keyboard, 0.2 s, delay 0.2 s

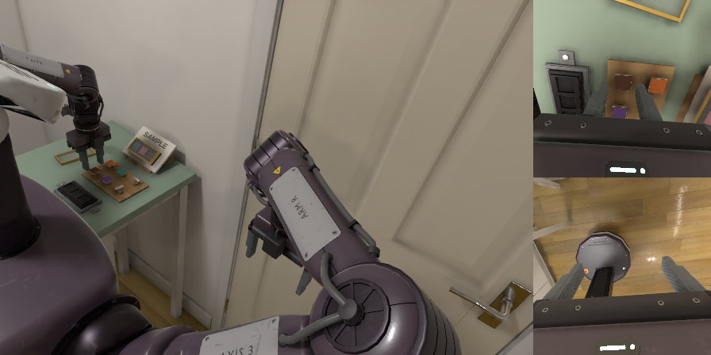R 113 566 450, 0 100 0, 79 0 -61, 110. L -408 749 920, 0 100 0, 57 0 82, 39. Base. Camera 1663, 10 61 78, 99 -17 0

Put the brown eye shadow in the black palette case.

L> f4
